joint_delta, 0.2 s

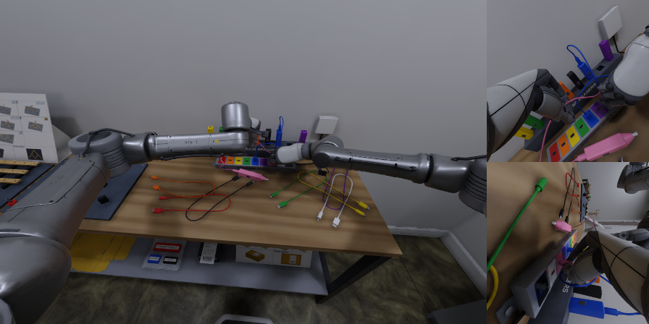R joints 66 55 -79 102 91 -14 -74, 726 -92 51, 72 27 -64, -32 95 4, 0, tips 20 55 127, 15 79 136, 7 49 68, -11 47 60. L joints 71 38 -70 106 34 -72 73, 710 8 135, 17 -4 -98, -95 26 -17, 0, tips 19 -45 123, 19 -56 124, 7 -48 70, -11 -46 62. Torso joints 652. Base. Head 4 42. Camera 138 6 557, 74 6 -67, 7 -100 0

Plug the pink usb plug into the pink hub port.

R499496496495497499501500t504529480i514437465m500499500 L547464510465536478494500t501493498i501506496m500500500r500500500 B500500500 E500500
